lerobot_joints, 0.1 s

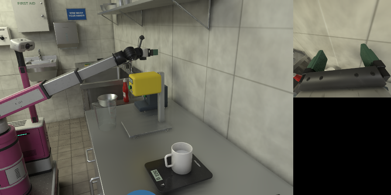R joints -79 110 202 223 57 -40 123, 40 1063 351, -38 92 -7, 92 38 8, 94. Camera 1420 534 561, -89 31 -35, 34 94 -3
{"j1.pos": -79.2, "j2.pos": 109.8, "j3.pos": 202.1, "j4.pos": 223.1, "j5.pos": 57.5, "j6.pos": -40.3, "j7.pos": 122.7, "grip.pos": 100}

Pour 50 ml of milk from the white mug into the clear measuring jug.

{"j1.pos": -79.2, "j2.pos": 109.8, "j3.pos": 202.0, "j4.pos": 223.1, "j5.pos": 57.4, "j6.pos": -40.3, "j7.pos": 122.8, "grip.pos": 100}
